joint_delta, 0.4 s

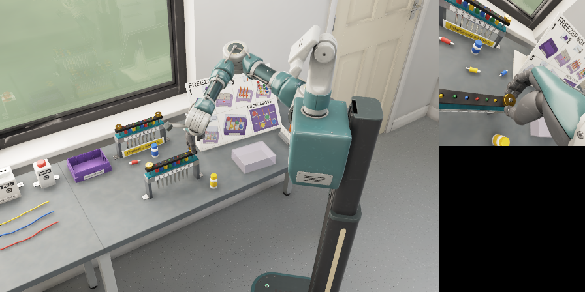R joints 101 39 -113 118 71 -104 149, 469 -169 152, -1 0 -100, 32 -95 0, 18, tips 11 29 124, 25 61 125, 5 63 125, -10 43 56, -22 41 51. Torso joints 702. Base. Camera 158 1113 1163, 13 -79 -61, -99 -16 1

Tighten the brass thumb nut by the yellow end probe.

R500500501498502499501504t500497500i500502500m501503500r500500500l501499501 B500500500
